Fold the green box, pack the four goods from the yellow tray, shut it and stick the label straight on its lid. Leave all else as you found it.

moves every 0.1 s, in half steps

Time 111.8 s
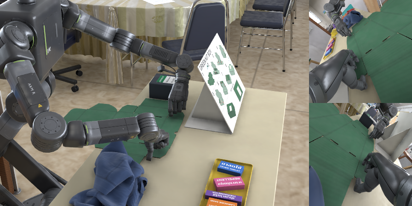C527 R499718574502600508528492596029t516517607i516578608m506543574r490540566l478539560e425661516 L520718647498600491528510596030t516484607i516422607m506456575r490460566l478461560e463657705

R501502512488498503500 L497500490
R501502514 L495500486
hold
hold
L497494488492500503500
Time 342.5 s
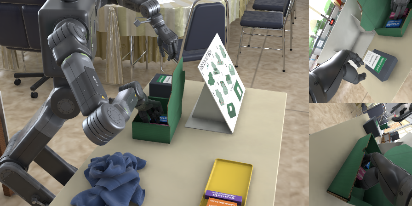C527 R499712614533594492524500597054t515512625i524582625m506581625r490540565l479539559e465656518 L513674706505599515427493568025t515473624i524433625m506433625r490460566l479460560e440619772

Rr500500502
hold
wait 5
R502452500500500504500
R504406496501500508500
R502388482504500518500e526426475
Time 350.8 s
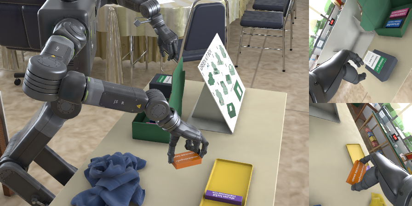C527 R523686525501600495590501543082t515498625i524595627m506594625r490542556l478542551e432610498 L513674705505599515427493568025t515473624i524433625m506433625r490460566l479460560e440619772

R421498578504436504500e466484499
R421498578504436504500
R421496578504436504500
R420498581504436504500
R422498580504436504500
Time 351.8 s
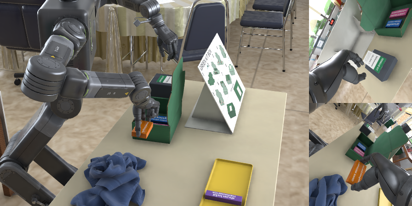C527 R490685568501600499524501597081t516498625i524596627m506594625r490543556l478542551e431611498 L513674705505599515427493568025t515473624i524433625m506433625r490460566l479460560e440619772

R521506608
R525506608
R527506610
R527506608500500498500t499515501i500498500
R527506608500500496500e606566554
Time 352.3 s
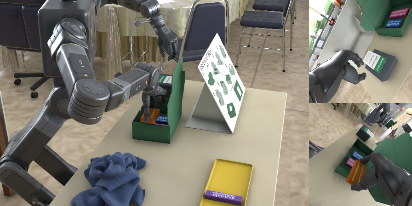C527 R496688596500600499524501597081t516498625i524596627m506594625r490543556l478542551e457630504 L513674705505599515427493568025t515473624i524433625m506433625r490460566l479460560e440619772

R527506608500500496500
R527506608500500496500
R524506600500502496500
R514502563
hold
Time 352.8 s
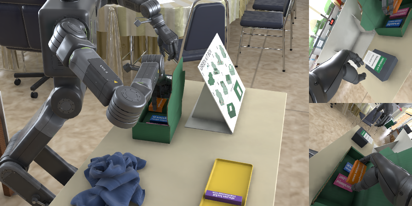C527 R503689622503600498524501597081t515498625i524596627m506594625r490543556l478542551e480644522 L513674706505599515427493568025t515473624i524433625m506433625r490460566l479460560e440619772

R500498498
hold
hold
hold
R500498498
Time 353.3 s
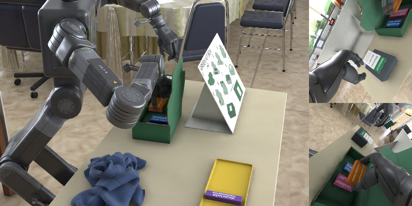C527 R503689621503600499524500597081t515498625i524596627m506594625r490543556l478542551e480644522 L513674706505599515427493568025t515473624i524433625m506433625r490460566l479460560e440619772

R500500496
Rt502515501i500498499
hold
hold
R498528498500500496500
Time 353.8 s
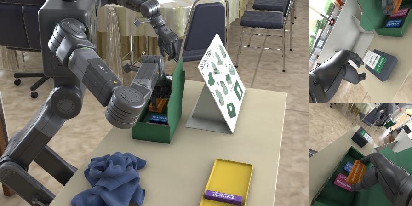C527 R503690621504600499524500597081t516498625i524596627m506594626r490543556l478542551e480644522 L513674706505599515427493568025t515473624i524433625m506433625r490460566l479460560e440619772

R498560498499500494500
R498574496
R500568498500498496500
R500554498t499515501i500498499
R500536500t499511501i500499500m500495500
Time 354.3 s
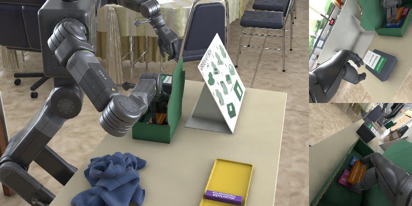C527 R503707621507600498524500597081t515498625i524596627m506594626r490543556l478542551e476651523 L513674706505599515427493568025t515473624i524433625m506433625r490460566l479460560e440619772

R500516498t500504500i500499500m500498500
Rt501500500i500501500m500501500
R500504496t501499500i500502499m500502500
Rt501499501m500503500
Rt501499501m500503500
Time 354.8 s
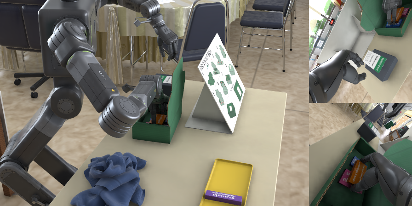C527 R503708621507600498524500597087t516495625i523596627m506596626r490543556l478542551e475652523 L513674706505599515427493568025t515473624i524433625m506433625r490460566l479460560e440619772

Rt500498500m500504500
Rt500498500
Ri500502500
R500500498i500503499
hold
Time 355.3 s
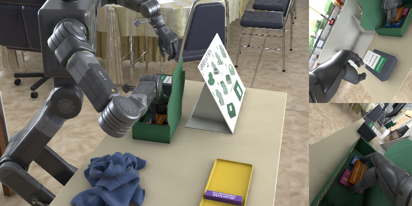C527 R503708620507600498524500597092t516492624i523597627m506600626r490543556l478542551e475652523 L513674706505599515427493568025t515473624i524433625m506433625r490460566l479460560e440619772

Rt500499500i500504499m500503500r500499502l500499502
Ri500505499m500504500r500498504l500499503
Rt500499500i500505499r500498507l501497504
Rt500499500l501499505
Ri500501500
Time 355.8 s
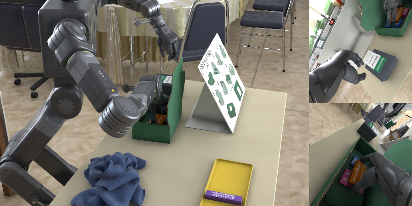C527 R503708620507600498524500597096t516491624i523603625m506603626r490541563l479539556e475652523 L513674706505599515427493568025t515473624i524433625m506433625r490460566l479460560e440619772

Rr500500502l500500503
Rr500500502
Rl500500502
Rr500499501
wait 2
R500454498
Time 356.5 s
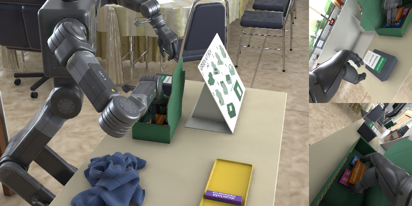C527 R503708621507600498524500597096t516490624i523603625m506603626r490540566l478539559e475652523 L513674706505599515427493568025t515473624i524433625m506433625r490460566l479460560e440619772

R497410492e517456486
R493400471500502502500
R486416445t499504501i500497501m500498500
R480446420500500504500t499505501i500495501m500496500
R476474402t500506500i500493500m500493500
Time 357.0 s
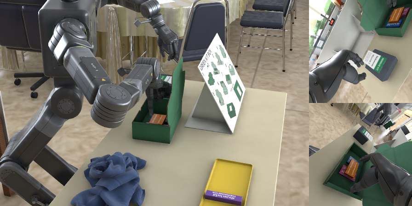C527 R500688610506600498524500597093t515493625i523601626m506601625r490540566l478539559e471638513 L513674706505599515427493568025t515473624i524433625m506433625r490460566l479460560e440619772

R473492392500500504500t500504500i500491500m500490500
R475496392500500504500t500505500i500491499m500494500
R475496392500500504500t500509500i500491500m500492500
R475498394501500506500t500511500i500496500m500493500
R477498394501500506500t500510500i500493500m500489500
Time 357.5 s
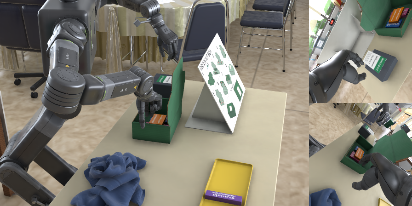C527 R492686579502600499524500597066t515507625i523587626m506587626r490540566l478539559e443619499 L513674705505599515427493568025t515473624i524433625m506433625r490460566l479460560e440619772

R481498393t500510500i500494500m500488500
R495498392500500500500t500510500i500489500m500488500
R516500396500500496500t500510500i500490500m500495500
R545502409497500492500t500503500i500495500m500495500
R568504419495502490500t500503500i500497500
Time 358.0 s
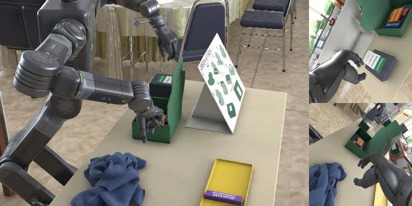C527 R496686553506600498525500597041t515518625i523574626m506574626r490540566l479539559e427607498 L512674705505599515427493568025t515473624i524433625m506433625r490460566l479460560e440619772

R583504427495502488500i500498499m500498499
R588504433497502486500t500507499i500495499m500497499r500501499l500500499
R588504437497502486500t500502500i500499500m500499500r500500501l501500500
R586504435495502488500m500501501r500500501
R586504435495502488500t500498500l500500501
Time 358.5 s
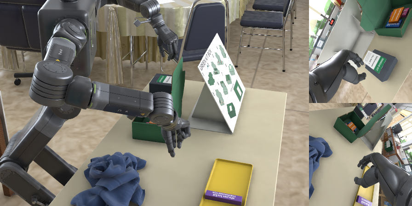C527 R519688534517598495527500596036t515522625i523572625m506572626r490540566l479539559e436614498 L513674705505599515427493568025t515473624i524433625m506433625r490460566l479460560e440619772

R588502435495502486500m500501500
R586504437495502486500
R586504435497504486500
R584506435497504488500e556524514
R582512437495502488500e564528520
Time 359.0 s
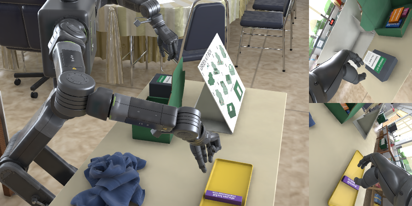C527 R542689517527596492529500596037t515521624i523572625m506573625r490540566l478539560e449622500 L513674705505599515427493568025t515473624i524433625m506433625r490460566l479460560e440619772

R571536449e569536527
R552560461
R530546479
hold
hold
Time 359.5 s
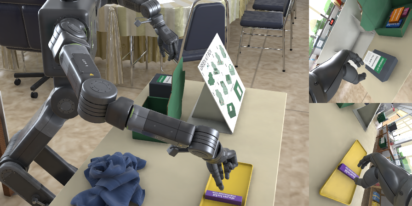C527 R552698510529595491529500596037t515521624i523572625m506573625r490540566l478539560e462630506 L513674705505599515427493568025t515473624i524433625m506433625r490460566l479460560e440619772

hold
hold
hold
hold
R498498502
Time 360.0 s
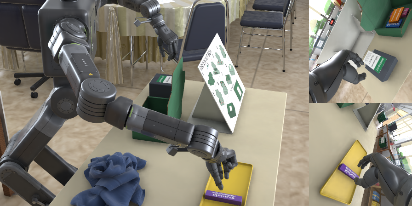C527 R551698510529595491529500596037t515521624i523572625m506573625r490540566l478539560e462630506 L513674705505599515427493568025t515473624i524433625m506433625r490460566l479460560e440619772

hold
hold
R500498502
R502504502
R504530502500500498500
R506556501
